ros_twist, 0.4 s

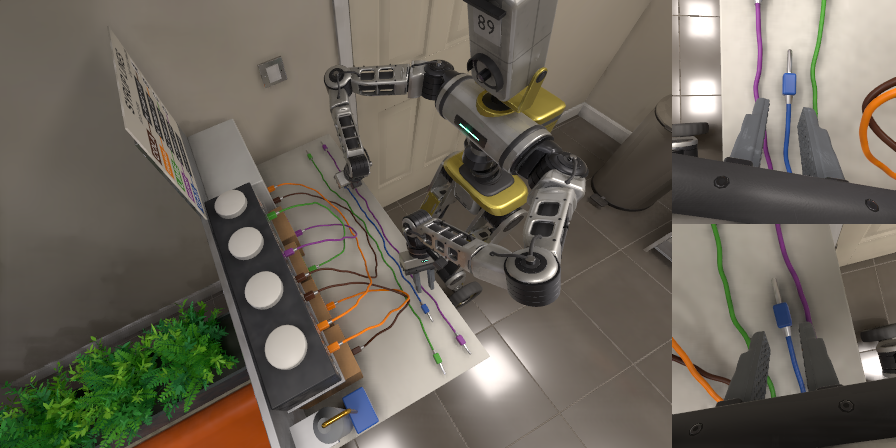R 371 -246 913, -2 -50 -87, -100 5 0, 27. L 379 225 934, 13 49 -86, 97 -25 0, 26. Base. Camera 660 432 1821, -16 -50 -85, -88 47 -12

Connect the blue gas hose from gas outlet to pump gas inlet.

right_twist: {linear: {x: 0.000, y: 0.000, z: 0.000}, angular: {x: 0.00, y: 0.00, z: 0.00}}
right_gripper: {position: 0.027}
left_twist: {linear: {x: 0.024, y: 0.008, z: -0.046}, angular: {x: 0.00, y: 0.00, z: 0.00}}
left_gripper: {position: 0.026}
cmd_vel: {linear: {x: 0.000, y: 0.000}, angular: {z: 0.000}}
